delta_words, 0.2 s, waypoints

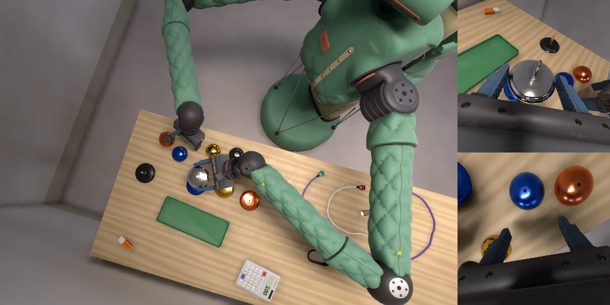R -145 990 195, -16 97 -18, -75 0 66, 80. L -92 913 50, -84 53 -15, -18 0 98, 78. Camera 1037, 1 99 15, 100 -1 0

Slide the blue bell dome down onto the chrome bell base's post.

R left 7 down 1 near 7 ccw 5 L right 0 close 10
